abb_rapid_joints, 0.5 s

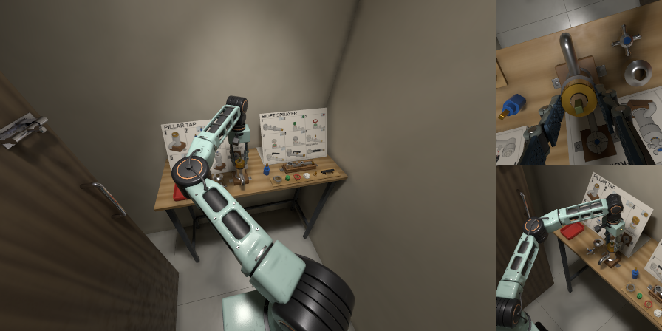R joints -39 82 -98 72 -95 -100 146, 634 32 138, 0 0 -100, 1 100 0, 47. Torso joints 369. Base. Camera 2 118 672, 73 -15 -67, -20 -98 0
MoveAbsJ [-38.8,82.3,-97.7,71.9,-95.0,-99.6,146.3], vmax, fine, tool0;
g_MoveTo 46.7;
Set_torso [368.6];
Set_base [0.0,0.0,0.0];

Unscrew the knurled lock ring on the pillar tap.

MoveAbsJ [-38.7,81.1,-96.2,71.9,-96.0,-98.9,83.8], vmax, fine, tool0;
g_MoveTo 37.1;
Set_base [0.1,0.1,0.0];
